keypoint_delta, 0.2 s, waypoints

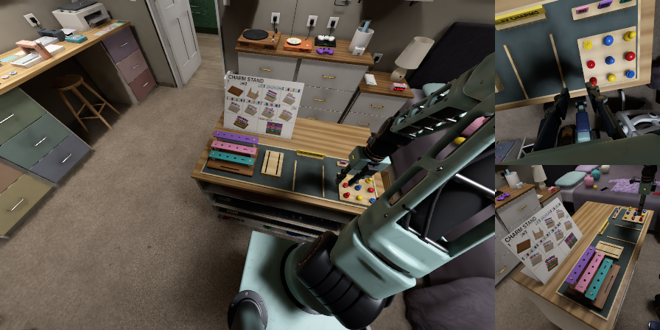R 407 603 329, -1 100 0, 98 1 -18, 40. Base. Camera 731, 0 83 56, 100 0 0

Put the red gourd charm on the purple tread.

R533529482503501503501499497 B500500500
